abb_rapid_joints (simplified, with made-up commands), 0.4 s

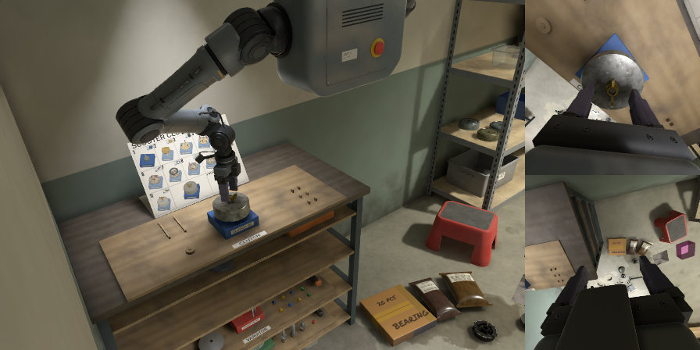R joints -46 124 18 98 -55 18 123, 453 -486 380, 0 0 -100, 0 -100 0, 94. L joints 32 56 -77 117 -66 -43 -5, 252 247 145, 0 0 -100, 61 -79 0, 62. Torso joints 671. Base. Camera -834 756 899, 74 -44 -50, -54 -84 -7
T_ROB_R: MoveAbsJ [-46.0,123.8,18.5,98.1,-54.7,18.2,122.8], v10, fine, tool0;
T_ROB_R: g_MoveTo 94.0;
T_ROB_L: MoveAbsJ [31.6,56.4,-77.3,117.2,-66.1,-43.1,-4.8], v10, fine, tool0;
T_ROB_L: g_MoveTo 61.9;
Set_torso [670.7];
Set_base [0.0,0.0,0.0];

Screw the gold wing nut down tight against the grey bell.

T_ROB_L: MoveAbsJ [31.6,56.4,-77.3,117.3,-66.1,-43.2,-4.9], v10, fine, tool0;
T_ROB_L: g_MoveTo 21.9;
Set_base [0.0,-0.1,0.0];
